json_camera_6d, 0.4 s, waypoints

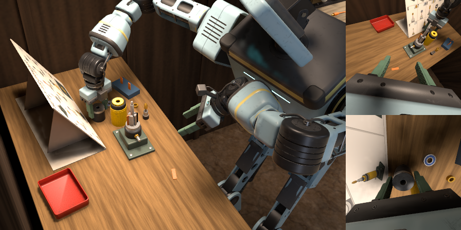R -278 -18 1526, -4 73 68, 65 -50 57, 56. L 37 24 1227, -73 39 56, 21 -65 73, 68. Base. Camera 1078, 4 -73 -68
{"right": {"position": [-0.278, -0.018, 1.526], "rotation": [-0.759, -0.464, 0.457, 0.650, -0.501, 0.571], "gripper": 0.056}, "left": {"position": [0.037, 0.024, 1.227], "rotation": [-0.655, -0.645, -0.394, 0.207, -0.655, 0.727], "gripper": 0.068}, "base": [0.000, 0.000, 0.000]}

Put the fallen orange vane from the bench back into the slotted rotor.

{"right": {"position": [-0.278, -0.024, 1.521], "rotation": [-0.768, -0.459, 0.447, 0.639, -0.505, 0.580], "gripper": 0.064}, "left": {"position": [0.037, 0.025, 1.228], "rotation": [-0.655, -0.645, -0.394, 0.207, -0.655, 0.727], "gripper": 0.068}, "base": [0.000, 0.000, 0.000]}
